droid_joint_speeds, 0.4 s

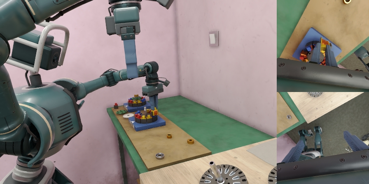R joints -15 144 42 76 -40 112 -155, 385 -298 410, 0 0 -100, 0 -100 0, 110. L joints 97 55 -83 96 -85 102 -8, 475 287 127, 0 0 -100, -77 -63 0, 14. Torso joints 323. Base. Camera 389 -768 465, 1 97 -23, 99 -3 -10

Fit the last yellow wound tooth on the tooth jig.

[0.00, 0.00, 0.00, 0.00, 0.00, 0.00, 0.00, 0.00, 0.12, 0.21, 0.06, 0.03, 0.07, 0.18, 0.52, 1.00, 0.000, 0.000, 0.000, 0.000]
